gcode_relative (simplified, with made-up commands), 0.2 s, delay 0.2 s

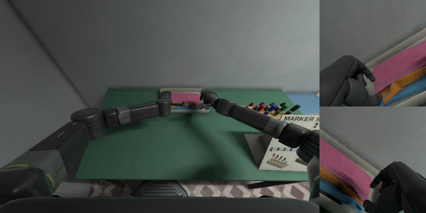R 572 -267 78, 31 8 -95, 95 6 31, 16, tips 15 25 124, 15 69 126, 6 43 74, -10 40 66, -21 40 59. L 572 -60 77, 31 -14 -94, -95 0 -31, 16, tips 15 -25 124, 15 -69 125, 6 -44 74, -10 -40 66, -21 -39 60. Base. Head 0 52. Camera 68 -2 679, 61 0 -79, 0 -100 0

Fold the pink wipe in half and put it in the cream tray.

T1 G91 G1 X-3.7 Y-0.2 Z5.9 A-0.1 B0.3 C0.0 S15.9
T2 G91 G1 X-4.3 Y-0.1 Z5.4 A0.0 B0.5 C0.0 S15.6
